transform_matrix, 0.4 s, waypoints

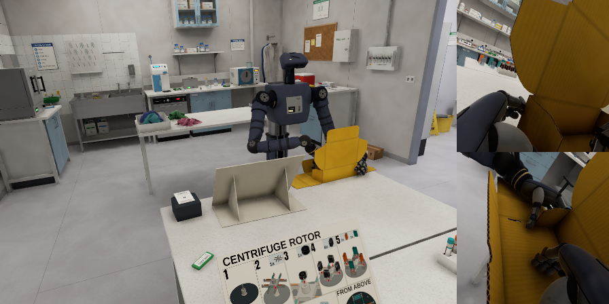R 476 -25 17, -3 5 -100, 55 83 2, 82, tips 15 -1 124, 21 96 126, 4 97 125, -12 97 122, -28 96 107. L 565 113 27, 13 -92 -36, -92 2 -38, 96, tips 26 12 122, 21 -95 127, 4 -104 126, -12 -105 122, -28 -103 103. Base. Camera 1778 -1067 726, -89 31 -34, 34 94 -5
right matrix: -0.833 0.552 -0.033 0.476 0.551 0.833 0.046 -0.025 0.053 0.021 -0.998 0.017; gripper: 0.082; thumb: 0.015 -0.001 0.124; index: 0.021 0.096 0.126; middle: 0.004 0.097 0.125; ring: -0.012 0.097 0.122; little: -0.028 0.096 0.107
left matrix: -0.362 -0.923 0.131 0.565 -0.386 0.021 -0.922 0.113 0.849 -0.384 -0.364 0.027; gripper: 0.096; thumb: 0.026 0.012 0.122; index: 0.021 -0.095 0.127; middle: 0.004 -0.104 0.126; ring: -0.012 -0.105 0.122; little: -0.028 -0.103 0.103
base: 0.000 0.000 0.000

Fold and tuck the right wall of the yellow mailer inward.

right matrix: -0.727 0.683 -0.072 0.470 0.675 0.730 0.106 -0.048 0.125 0.028 -0.992 0.072; gripper: 0.057; thumb: 0.016 0.019 0.125; index: 0.021 0.087 0.127; middle: 0.004 0.090 0.125; ring: -0.012 0.092 0.122; little: -0.027 0.094 0.108
left matrix: -0.376 -0.917 0.136 0.564 -0.396 0.026 -0.918 0.110 0.838 -0.399 -0.373 0.016; gripper: 0.083; thumb: -0.001 0.011 0.120; index: 0.020 -0.091 0.128; middle: 0.004 -0.104 0.125
